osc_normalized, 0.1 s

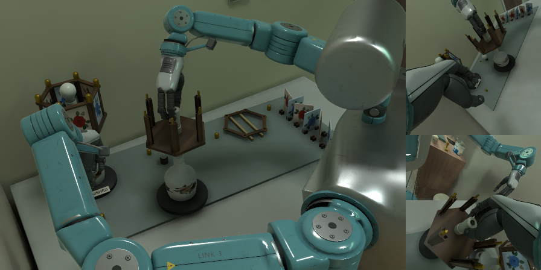R 563 -55 309, 0 1 -100, -18 98 1, 23, tips 15 28 125, 24 68 125, 6 65 126. L 579 221 313, 0 0 -100, -50 87 0, 34, tips 15 -22 124, 24 -71 125, 7 -71 125. Base. Camera 2 682 927, 43 -67 -60, -86 -51 -5

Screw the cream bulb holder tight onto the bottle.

[-0.001, 0.002, -0.002, -0.002, -0.001, -0.240, 0.85, 0.002, 0.039, -0.009, 0.000, -0.015, -0.007, 0.000, -0.015, -0.012, 0.000, 0.000, 0.000, 0.000, 0.000, 0.000, 0.29, 0.000, 0.000, 0.000, 0.000, 0.000, 0.000, 0.000, 0.000, 0.000, 0.000, 0.000, 0.000]
